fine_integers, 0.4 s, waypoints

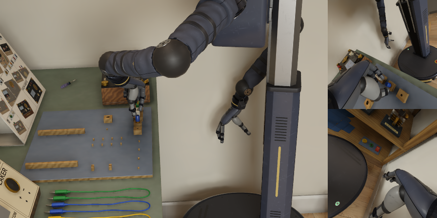R 70 -264 533, -33 -3 -94, 94 7 -33, 96, tips 15 -12 123, 21 106 124, 4 106 125, -13 107 122, -28 104 102. L 342 249 889, 0 0 -100, 27 96 0, 12, tips 15 -28 125, 15 -67 125, 6 -43 74, -10 -40 66, -21 -39 60. Base. Camera -102 1770 1658, 20 -88 -44, -98 -21 -4
7023,-26429,53283,-19595,-21218,3658,9600,1499,-1208,12305,2110,10568,12423,397,10635,12531,-1252,10672,12162,-2814,10438,10221,34181,24886,88907,-4241,-31116,-19,1231,1502,-2764,12465,1507,-6679,12527,638,-4311,7392,-958,-4015,6575,-2135,-3928,5951,0,0,0

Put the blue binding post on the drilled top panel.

7018,-26435,53277,-19594,-21217,3654,9600,1492,-1200,12307,2112,10562,12425,393,10631,12533,-1256,10666,12164,-2816,10434,10224,34124,24862,86622,-4241,-31116,-18,1248,1501,-2775,12465,1477,-6671,12515,629,-4332,7384,-961,-4040,6532,-2097,-3923,5921,2,2,-1
